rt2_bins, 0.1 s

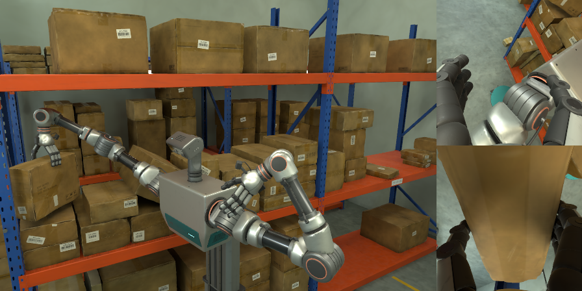R 496 -690 1557, 9 -2 -100, -59 81 -7, 118, tips 0 -67 146, 23 69 147, 0 68 147, -23 68 146. L 150 313 1570, 51 -61 -61, -60 -76 25, 116, tips 0 68 145, 23 -66 147, 0 -66 147, -23 -66 147. Base. Camera 865 1097 1997, -64 -74 -22, -76 65 0

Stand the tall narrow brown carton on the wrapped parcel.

0 127 129 129 128 128 128 47 128 128 128 128 128 128 128 128 128 128 128 128 128 128 128 128 128 128 19 128 128 128 128 128 128 128 128 128 128 128 128 128 128 128
